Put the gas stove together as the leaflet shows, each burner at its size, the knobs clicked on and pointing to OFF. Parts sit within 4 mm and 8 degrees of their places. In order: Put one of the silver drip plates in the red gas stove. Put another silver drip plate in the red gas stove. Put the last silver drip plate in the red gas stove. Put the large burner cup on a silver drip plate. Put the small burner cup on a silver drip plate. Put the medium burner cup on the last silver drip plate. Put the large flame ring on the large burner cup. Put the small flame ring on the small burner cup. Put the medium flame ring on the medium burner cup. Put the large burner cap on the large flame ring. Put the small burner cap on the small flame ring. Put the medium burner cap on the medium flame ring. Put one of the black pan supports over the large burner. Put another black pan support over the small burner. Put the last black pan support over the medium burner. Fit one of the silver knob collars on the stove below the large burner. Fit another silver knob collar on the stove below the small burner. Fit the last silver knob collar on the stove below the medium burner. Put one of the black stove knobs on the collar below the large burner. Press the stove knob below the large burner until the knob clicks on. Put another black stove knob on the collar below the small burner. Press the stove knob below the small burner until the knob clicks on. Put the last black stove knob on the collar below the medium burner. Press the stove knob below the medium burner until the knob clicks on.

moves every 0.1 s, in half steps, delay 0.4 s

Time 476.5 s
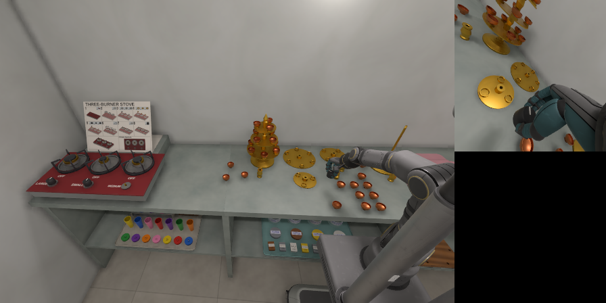C537 R611670425499600500494500600029t513518604i519559606m503560605e614587330

B500568500
B500571499
B500572499
B500573499
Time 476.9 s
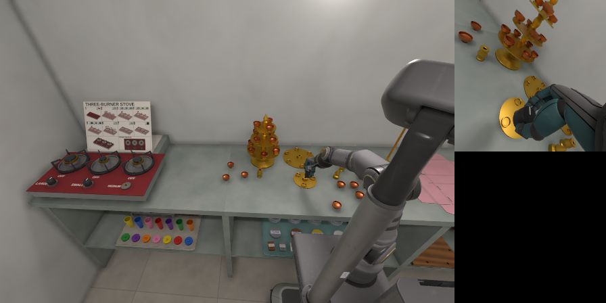C537 R585670428499600500495500600029t513518604i518559605m503559605e588587333

Rt500519495 B500574500
B500576500
B500576499
B500576499
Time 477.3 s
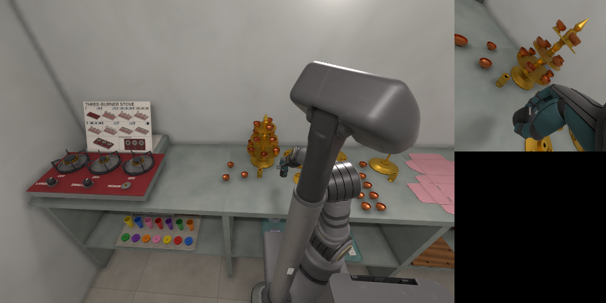C537 R555670431499600500495500600029t514517605i517558605m503559605e558587335

B500575499
B500575499
B500574500
B500573500
